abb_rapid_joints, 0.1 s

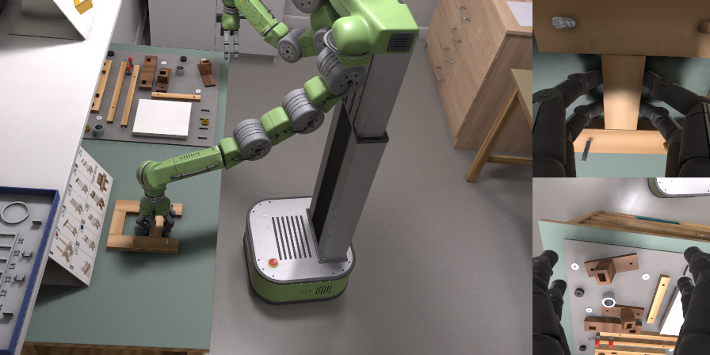R joints 44 -38 79 77 105 165 -29, 312 -420 188, 0 0 -100, 0 100 0, 126, tips 18 -74 147, 18 74 147, -18 74 147, -18 -74 147. L joints 11 34 15 34 149 100 -50, 617 302 19, 0 0 -100, 99 -15 0, 36, tips 18 27 146, 18 -25 147, -18 -26 147, -18 27 147. Torso joints 776. Base. Camera 586 1429 1579, -17 -63 -76, -98 15 10
T_ROB_R: MoveAbsJ [44.1,-38.2,79.5,77.0,105.0,164.8,-29.1], vmax, fine, tool0;
T_ROB_R: g_MoveTo 126.1;
T_ROB_R: Set_thumb [18.4,-73.8,146.7];
T_ROB_R: Set_index [18.4,73.6,146.7];
T_ROB_R: Set_middle [-18.4,73.6,146.7];
T_ROB_R: Set_ring [-18.4,-73.6,146.7];
T_ROB_L: MoveAbsJ [11.0,34.3,15.3,33.8,149.0,100.5,-50.5], vmax, fine, tool0;
T_ROB_L: g_MoveTo 36.5;
T_ROB_L: Set_thumb [18.4,27.4,146.3];
T_ROB_L: Set_index [18.4,-25.1,147.4];
T_ROB_L: Set_middle [-18.4,-25.6,147.1];
T_ROB_L: Set_ring [-18.4,27.0,147.2];
Set_torso [776.2];
Set_base [0.0,0.0,0.0];

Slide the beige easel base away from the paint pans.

T_ROB_L: MoveAbsJ [11.0,34.6,15.1,33.7,149.1,100.2,-50.4], vmax, fine, tool0;
T_ROB_L: g_MoveTo 18.6;
T_ROB_L: Set_thumb [18.4,2.4,137.3];
T_ROB_L: Set_index [18.4,7.9,132.4];
T_ROB_L: Set_middle [-18.4,8.4,132.1];
T_ROB_L: Set_ring [-18.4,-8.0,132.2];
Set_base [-0.2,0.1,0.0];
